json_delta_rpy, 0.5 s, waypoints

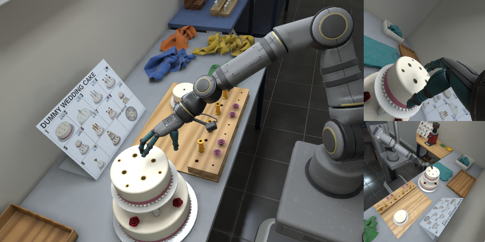R 513 155 290, 22 28 -94, 62 70 35, 81, tips 12 -10 103, 20 90 104, 5 90 105. Base. Camera 183 552 902, 37 -60 -71, -90 -42 -11

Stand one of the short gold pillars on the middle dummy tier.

{"arm": {"position": {"x": -6.5, "y": -68.2, "z": -15.9}, "rotation": {"roll": -4.0, "pitch": 5.5, "yaw": -17.5}, "grip": 0.56, "thumb": {"thumb_x": 0.2, "thumb_y": 22.3, "thumb_z": 1.3}, "index": {"index_x": -0.1, "index_y": -23.7, "index_z": 1.3}, "middle": {"middle_x": -0.1, "middle_y": -20.7, "middle_z": 0.0}}, "base": {"forward": -0.1, "left": -0.1, "turn_left": 0.0}}
